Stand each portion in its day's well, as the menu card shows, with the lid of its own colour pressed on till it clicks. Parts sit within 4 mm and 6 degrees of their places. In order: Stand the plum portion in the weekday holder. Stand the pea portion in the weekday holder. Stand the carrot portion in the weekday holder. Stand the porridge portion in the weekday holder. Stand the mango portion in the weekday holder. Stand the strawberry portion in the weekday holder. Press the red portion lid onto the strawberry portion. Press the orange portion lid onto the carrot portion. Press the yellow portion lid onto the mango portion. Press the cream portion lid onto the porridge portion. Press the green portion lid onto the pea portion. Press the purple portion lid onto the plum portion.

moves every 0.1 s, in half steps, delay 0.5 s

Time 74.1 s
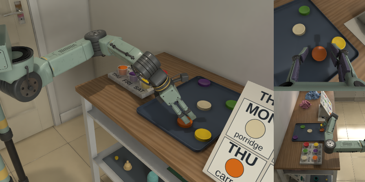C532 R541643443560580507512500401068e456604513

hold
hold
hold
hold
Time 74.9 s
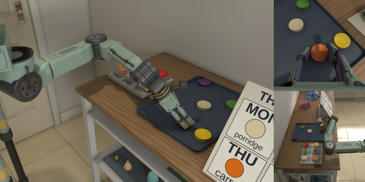C532 R541648443560579508513500401055e455607514

R473420541500488500500
R453444567500482500500
R443474584500478500500
R438492591500476500500
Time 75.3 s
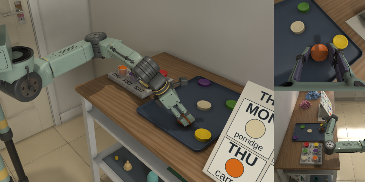C532 R541640443560579508513500401055e455603514

R436500593500474502500e422498543
R434502595502474502500e418498540
R436502593502474502500e419498534
R436502595500474500500
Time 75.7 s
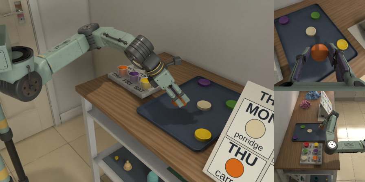C532 R533628455560579514523499403055e446597520

R434502595500474500500
R434502595500474502500
R434500595500474502500
R434500595500474502500
